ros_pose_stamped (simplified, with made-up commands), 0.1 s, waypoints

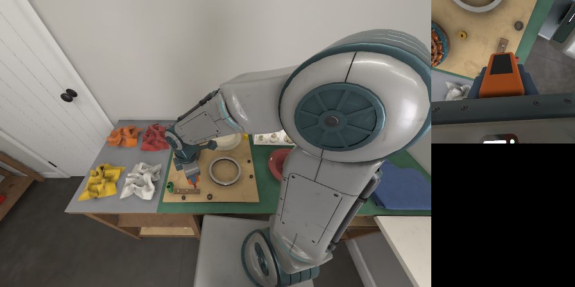R 283 280 181, 0 0 -100, -87 -49 0, 42. Base. Camera 0 158 717, 64 7 -77, 10 -99 0
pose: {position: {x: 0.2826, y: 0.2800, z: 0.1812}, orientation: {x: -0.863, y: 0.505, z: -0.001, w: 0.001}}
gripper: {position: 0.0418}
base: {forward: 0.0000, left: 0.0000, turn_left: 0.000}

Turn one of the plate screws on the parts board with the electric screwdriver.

pose: {position: {x: 0.2824, y: 0.2807, z: 0.1813}, orientation: {x: -0.864, y: 0.503, z: -0.001, w: -0.001}}
gripper: {position: 0.0318}
base: {forward: 0.0000, left: 0.0000, turn_left: 0.001}
